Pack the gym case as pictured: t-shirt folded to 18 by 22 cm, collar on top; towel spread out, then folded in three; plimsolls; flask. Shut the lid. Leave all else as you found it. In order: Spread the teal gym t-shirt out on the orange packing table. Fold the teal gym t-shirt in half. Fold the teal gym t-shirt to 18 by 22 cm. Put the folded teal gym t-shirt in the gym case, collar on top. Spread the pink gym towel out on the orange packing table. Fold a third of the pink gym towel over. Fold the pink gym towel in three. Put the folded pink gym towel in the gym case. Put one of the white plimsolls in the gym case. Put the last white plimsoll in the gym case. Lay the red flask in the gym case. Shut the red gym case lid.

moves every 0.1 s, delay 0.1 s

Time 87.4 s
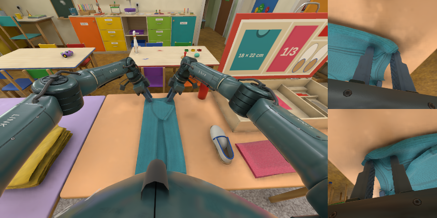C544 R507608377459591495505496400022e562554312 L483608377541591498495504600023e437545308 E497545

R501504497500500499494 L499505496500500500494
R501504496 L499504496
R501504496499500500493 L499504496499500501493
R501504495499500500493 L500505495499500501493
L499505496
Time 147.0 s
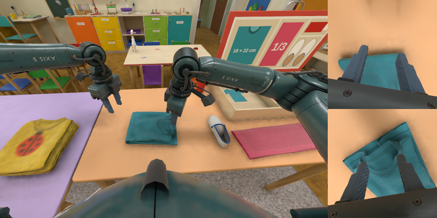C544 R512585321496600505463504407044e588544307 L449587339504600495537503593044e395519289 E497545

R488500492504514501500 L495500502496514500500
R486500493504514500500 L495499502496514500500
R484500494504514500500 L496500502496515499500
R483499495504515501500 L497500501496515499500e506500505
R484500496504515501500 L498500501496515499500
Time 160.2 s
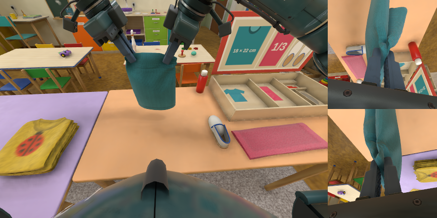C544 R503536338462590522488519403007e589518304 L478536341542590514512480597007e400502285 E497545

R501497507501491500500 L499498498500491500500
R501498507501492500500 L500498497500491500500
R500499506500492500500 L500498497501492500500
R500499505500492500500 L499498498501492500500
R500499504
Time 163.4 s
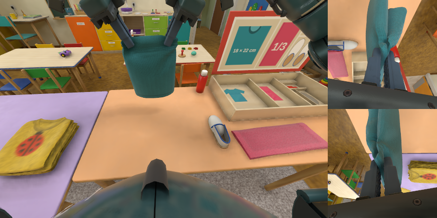C544 R504526346461589522507527404007e584514305 L477526344536589528493473596007e403495282 E497545

hold
hold
hold
hold
hold
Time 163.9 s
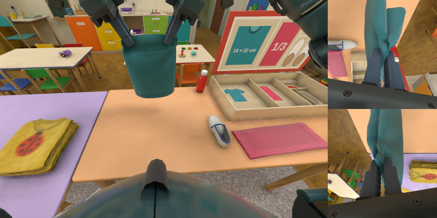C544 R504526346461589523507528404007e584514305 L477526345536589528493473596007e403495282 E497545

hold
hold
B500498500
B500495500
B501492500
B501490500
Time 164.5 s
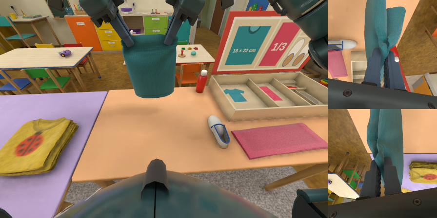C544 R504526346461589523507528404007e584514305 L477526345536589528493473596007e403495282 E497545

B501487501
B501484501
B502481501
B502479500
B502477500
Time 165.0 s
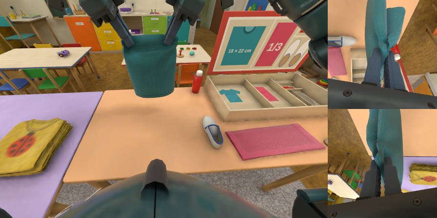C544 R504526346461589523507528404007e584514305 L477526345536589528493473596007e403495282 E497545

B502475501
B503472501
B503470501
B503468501
B503467501
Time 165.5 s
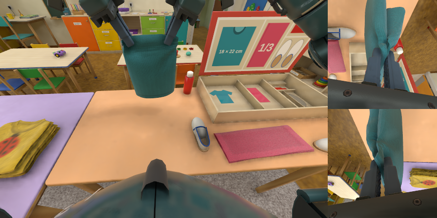C544 R504526346461589523507528404007e584514305 L477526345536589528493473596007e403495282 E497545

B503465500
B503464500
B503463501
B504462501
B504461501
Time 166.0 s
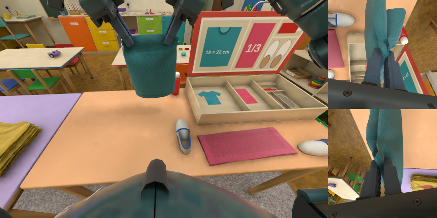C544 R504526346461589523507528404007e584514305 L477526345536589528493473596007e403495282 E497545

B504461501
B503460501
B503460501
B504460501
B504461501
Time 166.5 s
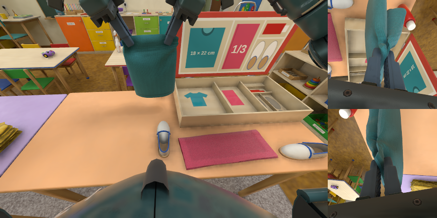C544 R504526346461589523507528404007e584514305 L477526345536589528493473596007e403495282 E497545

B503461501
B503461501
B504462501
B504464501
B503465501
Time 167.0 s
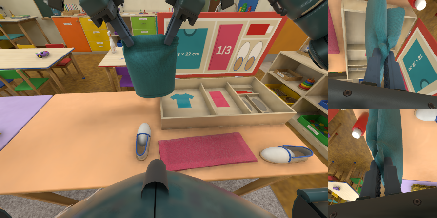C544 R504526346461589523507528404007e584514305 L477526345536589528493472596007e403495282 E497545

B503466501
B503467501
B503469501
B502472501
B502474501
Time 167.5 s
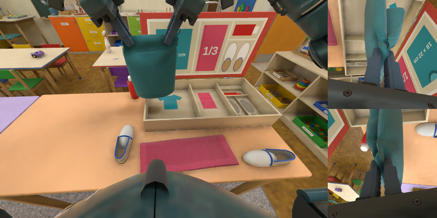C544 R504526346461589523507528404007e584514305 L477526345536589528493473596007e402495281 E497545

B502476500
B502478500
B502480500
B502483501
B501485501
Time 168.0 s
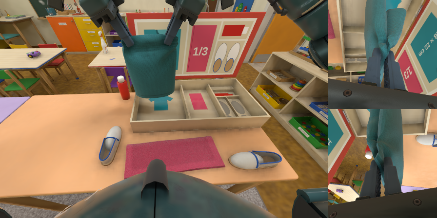C544 R504526346461589523507528404007e584514305 L477526345536589528493473596007e403495282 E497545

B501488500
B501491500
B501494500
B500497500
hold
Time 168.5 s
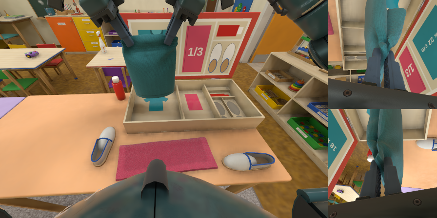C544 R504526346461589523507528404007e584514305 L477526345536589528493473596007e403495282 E497545

hold
hold
hold
hold
hold
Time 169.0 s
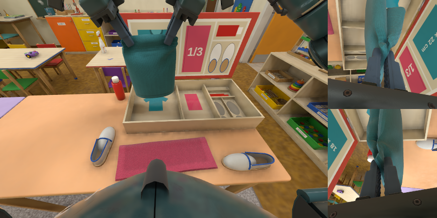C544 R504526346461589523507528404007e584514305 L477526345536589528493473596007e403495282 E497545

hold
hold
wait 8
R500500502 L500500502
R500501504501500500500 L500501504501500500500
R501502506 L501502506
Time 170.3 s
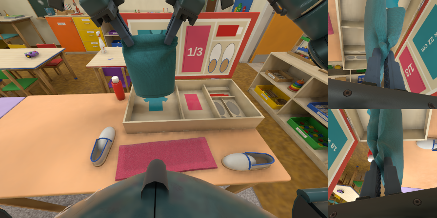C544 R504526347461589523507528404007e584514305 L477526345536589528493472596007e403495282 E497545

R501502507501500500500 L501502507501500500500
R501502510502500500500 L501502510502500501500
R501504512503500500500 L501503513503500501500
R501505515503501500500 L501505516503500501500
R502506519504501500500 L501506519504500500500
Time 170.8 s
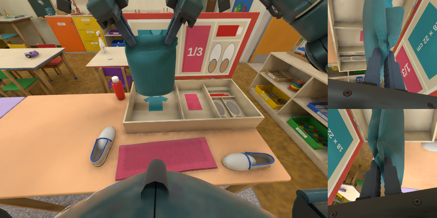C544 R504528352461588527507531405007e584515306 L478527351535588531494469595007e405495284 E497545

R502508522505501499500 L501508522505500500500
R501510524505501499500 L501509523505501501500
R501511525505501500500 L500511526505501501500
R500513527506501500500 L500512527506500501500
R500515528506500500500 L500515528506500501500
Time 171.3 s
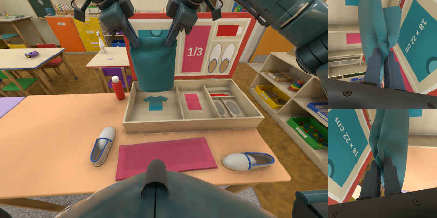C544 R505533365462586535505539408007e582518307 L478533363534586538495461592007e408499288 E497545

R499516528506500500500 L499516528506500500500
R499517526505500500500 L498518527505500500500e506508508
R499518524505500500500 L498518525505499500500
R499519521505500500500 L499518521505499500500
R499519517504500500500 L499519517504500500500
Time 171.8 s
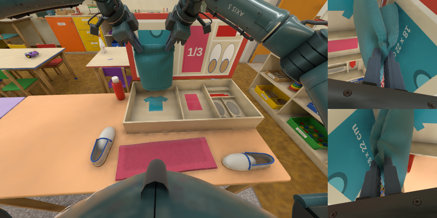C544 R504542379462582543505548412007e579523309 L478542377534582546495452588007e412504294 E497545

R499518512 L499518513
R500516510 L499517510
R500515507 L499515507
R500513505 L499512505
R500509503 L500510503
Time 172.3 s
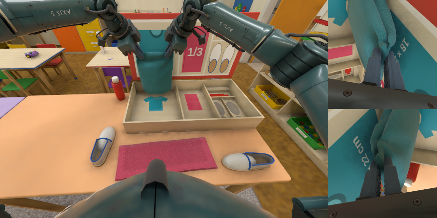C544 R504551385462581545505550413007e577528311 L477551383534581548495450587007e414509297 E497545

R500507503 L500507503
R500506502 L500505502
R500504501 L500504501
R500502500
L500501500
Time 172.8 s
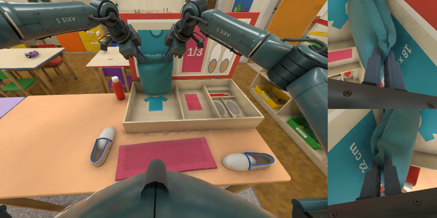C544 R504555386462581545505550413007e577530311 L477555384534581548495450587007e414511298 E497545

hold
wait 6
R500503500 L500503500
R500506499 L500506499
R500507499 L500508498
R500507498 L500507498
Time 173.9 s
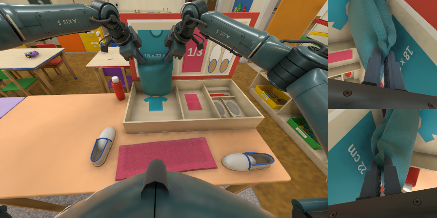C544 R504556386462581545505550414007e577531311 L477556384533581548495450587007e414512298 E497545

R500507497 L499507497
R500508496499500501500 L499507496500500501500
R500507493 L500506494499500501500
R501506490498500500500 L500506492498500500500
R501506488497500499500 L500506488498500500500
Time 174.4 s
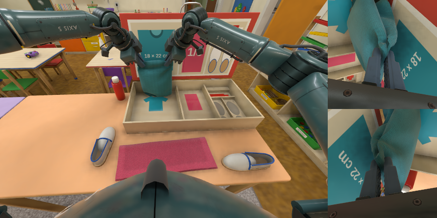C544 R504560384461581544504549413007e580533310 L477560382533581548496451587007e412513298 E497545

R501507487 L501507486497500500500
R501508487497500500500 L501507486497500500500
R501509487497500500500 L501508487497500500500
R500509487497500500500 L500509487497500500500
R500509486496500500500 L501510486496500499500
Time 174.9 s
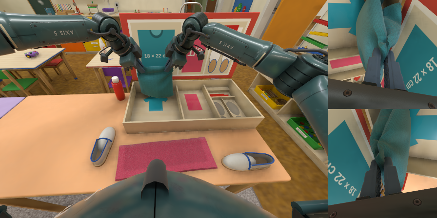C544 R504564377462583540504545411007e583534309 L478564376533584544496455589007e409512296 E497545

R501510486496500500500 L501510486496500499500
R501511486496500500500 L500511486496500500500
R501511486496499499500 L500512485496500500500e497498497
R501512485496500499500 L501512485496500500500e496499497
R501513485496500500500 L501512486496500500500e497502499
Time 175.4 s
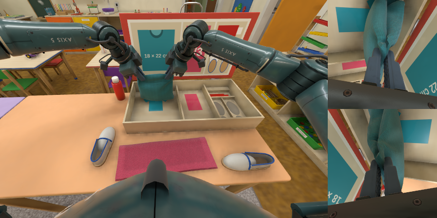C544 R504569369462586534505538408007e586537308 L478570368534586538495462592007e407513295 E497545

R501513485495500500500 L500514485495500500500e496503499
R500514484494500500500 L500515484494500500500
R500515484494500500500 L501514484494500500500
R501516485494500499500 L501515485494500500500
R501515485495499499500 L501515486495500499500
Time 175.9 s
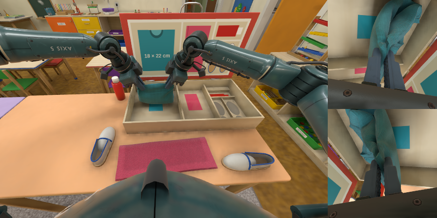C544 R505577361462589526504529405007e589540307 L478577359534589529495470595007e405514294 E497545

R501515486495500500500 L500516486495500499500
R501516487494500500500 L500516486494500500500
R501516487494500500500 L501515487494500500500
R500516487494500500500 L501515487494500500500
R500515488495500500500 L500516488494500500500
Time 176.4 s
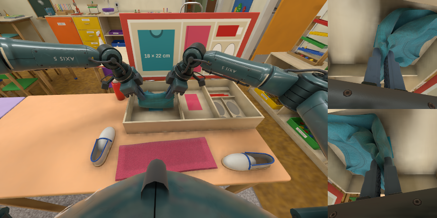C544 R505585353463591516505519402007e590544306 L479585352535592520495480598007e403518295 E497545

R501515489495500499500 L500515490495500500500
R501514491495500499500 L500514491495500499500
R500512491495500500500 L501512491495500499500
R500511492495500500500 L500511492496500500500
R501510494496500500500 L501510493496500500500
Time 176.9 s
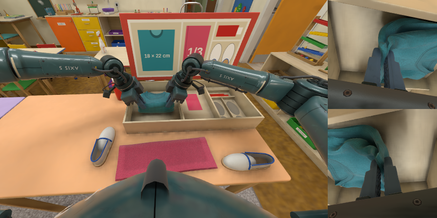C544 R505593348464593508505510401007e591547306 L479593346535593511495490599007e403522295 E497545

R501509495497499500500 L501509494496500500500
R501509495497499500500 L500508495497500500500
R500508495496500500500 L500508495497500500500
R500507495 L500507496497500500500
R500506496497500499500 L500506497497500500500
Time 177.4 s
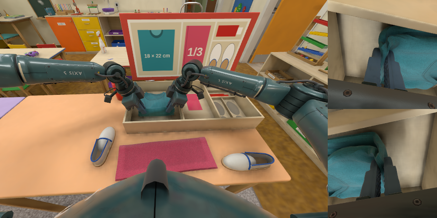C544 R506598345463593501505503400007e591550305 L479598343535593505495496600007e403524296 E497545

R500506496497500499500 L500506497
R500504498 L500504498498500500500e501498500
L500501498499500500500
hold
hold
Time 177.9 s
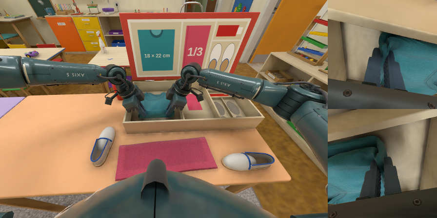C544 R506600343464593498505500400007e590551305 L479600342535594502495500600007e404525297 E497545

hold
hold
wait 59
R500500498500500500505 L500501499500500500505
R500500496500500500510 L500501497500500500510
R500500496 L500500496
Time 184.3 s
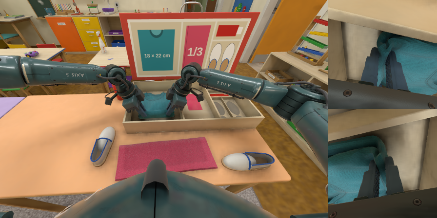C544 R506600343464593498505500400015e590551305 L479601341535594502495500600016e404525297 E497545

R501500497500500500508 L500499497500500500508
R501500497 L501500497
R500500497500500500509 L501500497500500499509
R500500497 L500500498
L500500498
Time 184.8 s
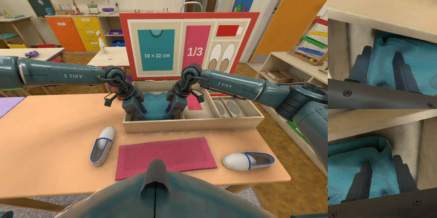C544 R506600341464593499505500400034e591551305 L479600340536593502495500600034e403524296 E497545

R500498499 L501498498
R500495499 L500495499
R500491499 L500491499
R500489500 L500489499
R500487500 L500487499
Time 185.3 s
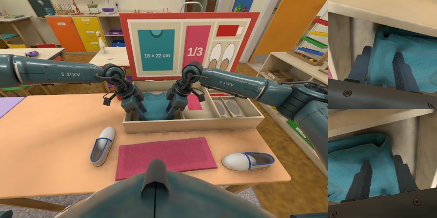C544 R506598340464593499505500400034e592550305 L479598339536593502495500600034e402523295 E497545

R500486499 L500486499
R501485498 L499485499
R502485499 L498485499
R503484499e503489500 L497484498
R504483498501500500500 L496483497501500500500
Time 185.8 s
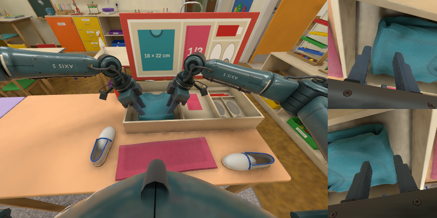C544 R506590340464593499505500400034e592547305 L479590338536593502495500600034e401520294 E497545

R506482498 L494482497
R508481497501500500500 L493481496501500501500
R509479497 L492480495
R509478497501500500500 L491478495501500500500
R510477497 L490478495
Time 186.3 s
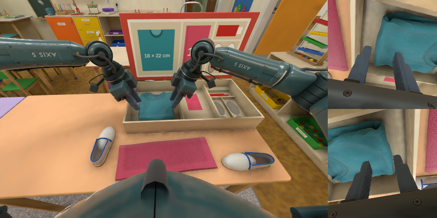C544 R510579338464593500505502400034e596541304 L475579336536593504495498600034e397516290 E497545

R510479497501500500500 L491479495501500500500e492489489
R506487498 L495486496
R502495499 L498495498
hold
hold
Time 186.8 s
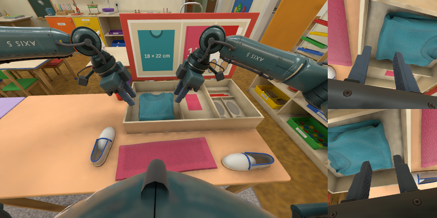C544 R514572337464593502505504400034e599538302 L472572334536593505495497600034e394512285 E497545

R501500499500500500503 L500500499500500500503
R503500498 L499500497500500501500
R505500497500499499500 L498500496
R505501496 L497500495499499501500
R506501495499500498500 L497501493499499501500
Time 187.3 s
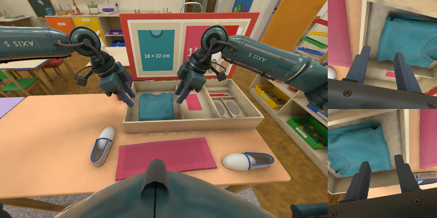C544 R515572336465594501506504400037e600538302 L471572333535594505495497600037e394512285 E497545

R508500493499500498500 L497501491500499502500
R510500491500499498500 L495501489500499503500
R512501490500499497503 L494500487499499503503
R514501488499499497500 L494501485498499503500
R515501486499499496505 L494501482498499503500
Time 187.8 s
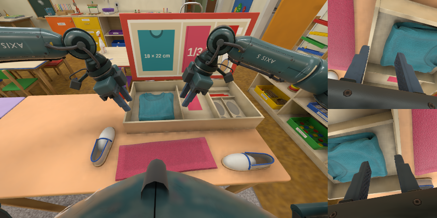C544 R520573332469595500507503400040e603537299 L469573327531595505493498600040e392511282 E497545

R517501484499499496500 L493501480499499504500
R517501482499498495500 L493501478499499505504
R517502480499498495500 L496502475498498506500
R517503478499499494500 L498503474498498506500e500491494
R517505474500499494500 L499505472498499506500e501490495
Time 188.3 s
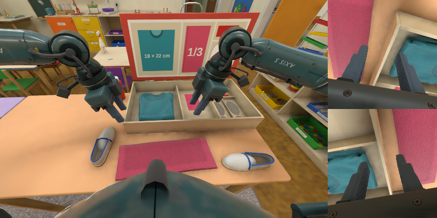C544 R529574322477597498510500400042e609536294 L466573315522597503490499599044e389509279 E497545

R516507471500499494500 L501507470499500506500
R516511469500500494500 L502511468499500506500
R515516469500500493500 L502516467499500506500
R514518470501500493500 L502518469499500506500
R511519473500500494500 L502519473499500506500
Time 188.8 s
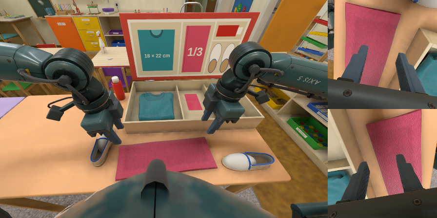C544 R538579306489599499510500401042e616537288 L467579299511599501490500599044e391505278 E497545

R508518479500500495500e504502496 L501519478499500506500e514494511
R506517485500500495500e501502498 L501518483499500505500e514495511
R504516489e500504499 L501516488e508498507
R502516491500500498500 L501515491499500502500e508503509
R502514494 L501514493e507503509
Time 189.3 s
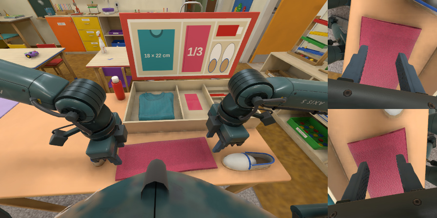C544 R542589296497600500510500401042e618538286 L467589289503600500489500599044e397503283 E497545

R502513495500500499500 L500513494500500501500e507504508
R501512496500500499500 L500512496500500501500
R500511497 L500511497
R500509498500500499500 L500509498500500501500
R501507499 L500507498
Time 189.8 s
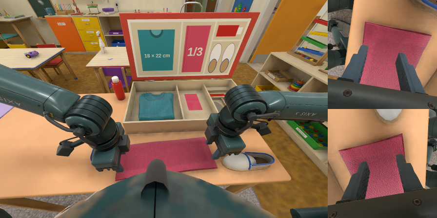C544 R542596294499600500510500401042e618542285 L468596286501600500489500599044e400505287 E497545

R501506500 L501506499
R500505500 L500504500
R500504499 L500503501
R500503500 L500503500
hold
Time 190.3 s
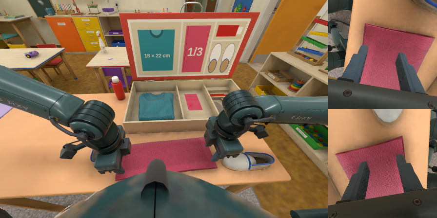C544 R542598294499600500510500401042e618543285 L468598286500600500489500599044e402507289 E497545

R500500500
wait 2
R500502500 L500502500
R500504500 L499504500
R500508499500500499500 L498508500
R499511499 L497511499
